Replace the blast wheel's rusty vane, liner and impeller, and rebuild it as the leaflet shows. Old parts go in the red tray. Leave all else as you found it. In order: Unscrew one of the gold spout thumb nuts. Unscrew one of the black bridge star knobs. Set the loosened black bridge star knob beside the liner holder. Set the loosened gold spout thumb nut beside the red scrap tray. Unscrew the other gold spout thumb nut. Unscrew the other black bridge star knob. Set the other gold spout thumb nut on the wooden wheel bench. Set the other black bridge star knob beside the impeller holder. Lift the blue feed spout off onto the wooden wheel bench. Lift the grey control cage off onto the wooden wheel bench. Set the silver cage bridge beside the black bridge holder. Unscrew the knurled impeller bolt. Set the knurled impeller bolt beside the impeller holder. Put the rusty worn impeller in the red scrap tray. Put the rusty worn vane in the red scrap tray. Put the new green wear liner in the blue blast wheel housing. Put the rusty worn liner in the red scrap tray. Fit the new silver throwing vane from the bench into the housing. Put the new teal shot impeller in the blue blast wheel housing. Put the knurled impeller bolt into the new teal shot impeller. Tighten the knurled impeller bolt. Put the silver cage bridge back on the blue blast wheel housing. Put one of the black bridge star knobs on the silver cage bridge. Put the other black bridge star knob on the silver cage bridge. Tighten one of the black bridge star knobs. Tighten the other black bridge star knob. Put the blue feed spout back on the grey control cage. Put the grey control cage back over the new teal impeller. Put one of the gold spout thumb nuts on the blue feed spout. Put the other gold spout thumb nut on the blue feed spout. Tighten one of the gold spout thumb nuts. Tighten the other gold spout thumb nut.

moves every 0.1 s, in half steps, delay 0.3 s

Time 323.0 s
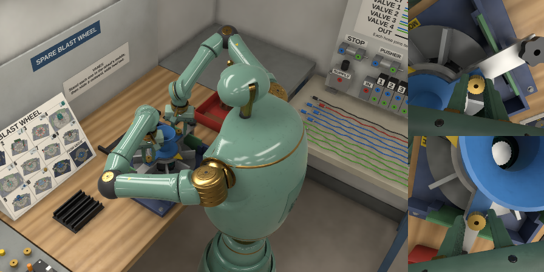C544 R491837598499600500400499502035e536753648 L465837560500600500402500478023e442795492

L502500501500568500500
L503500499500566500500
L503500499500544500500
L503500499500520500500
hold
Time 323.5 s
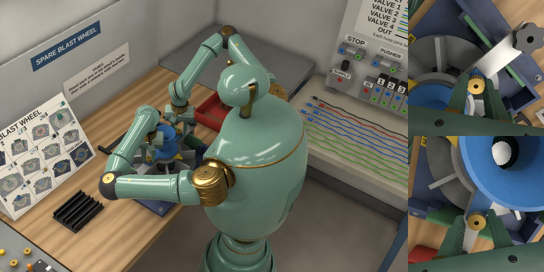C544 R491837598499600500400499502035e536753648 L465837560500600500400500507023e443797492

hold
R500488500 L502498501500504500512
R502472501 L502494501
R502446501 L500484500
R504426501500498500500 L501472498
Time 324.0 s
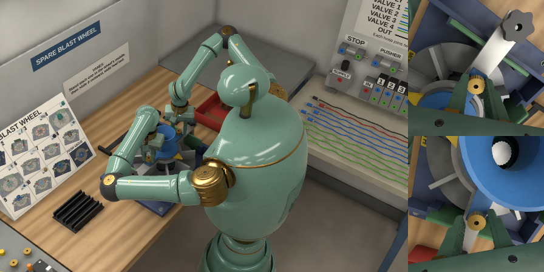C544 R491837598499600500400499502035e536753648 L465837559500600500403500524023e444799492

R515430512500490500500 L500448496
R532450529501478498540 L497428490500496500540
R555474551499462497540 L489432472500480500540e485442471
R574490569499448497540 L478450446500464500514e486456441
R585498580500442500514 L464474420500448500500
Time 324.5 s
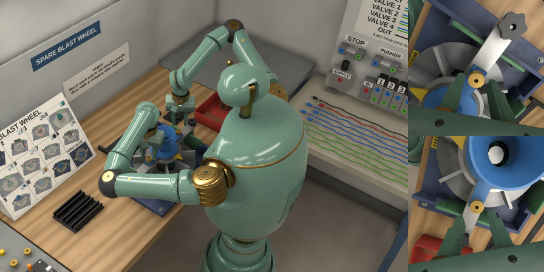C544 R493824600498600500400498499035e542745648 L465831559500600500403500526035e442793493

R585500580501442498500 L454490401501438498500
R582500576501444498500 L452500392501432498500
R573502566501450498500 L452500392498432499500
R550502547503466499500 L457500406498440499500
R529502526503480497500 L465502424498450499500
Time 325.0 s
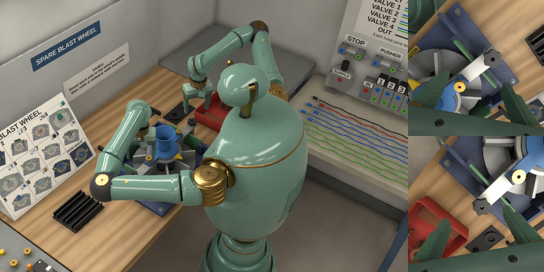C544 R511820617499600499410499457079e570754659 L458820544500600501400500491079e440782475

R511500511 L477502453498470499500
R503500503501498498500 L490502477498486499500
hold
hold
hold
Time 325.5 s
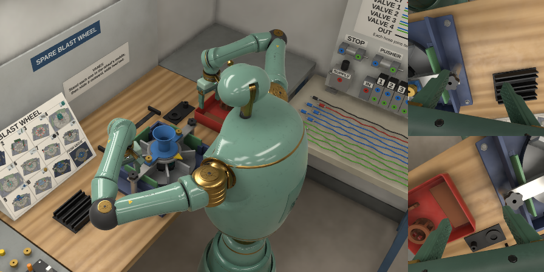C544 R522820628500600500425500434079e587763661 L448820522500600501416501446079e444780451

hold
hold
L500498500
hold
hold
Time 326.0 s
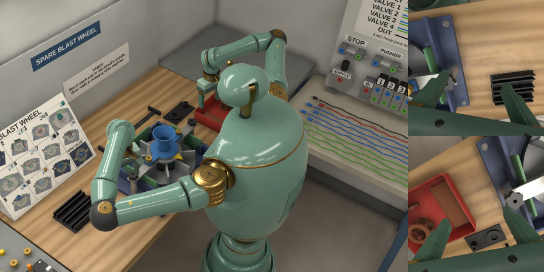C544 R522820628500600500425500434079e587763661 L447820522500600500416500445079e445779450

hold
hold
hold
hold
hold
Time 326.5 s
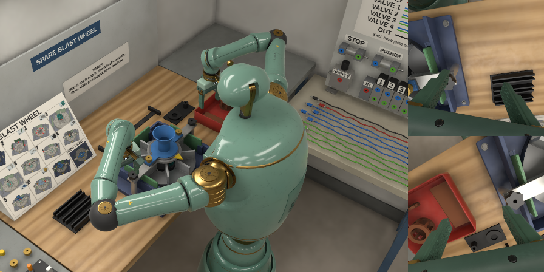C544 R522820628500600500425500434079e587763661 L447820522500600500416500445079e445779450

hold
hold
hold
hold
hold
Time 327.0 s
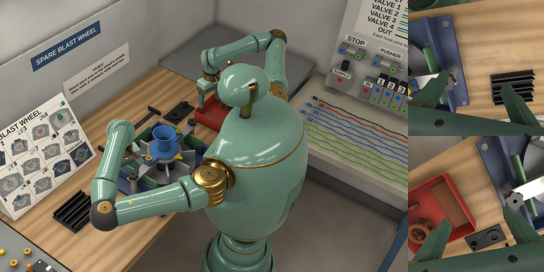C544 R522820628500600500425500434079e587763661 L447820522500600500416500445079e445779450

done
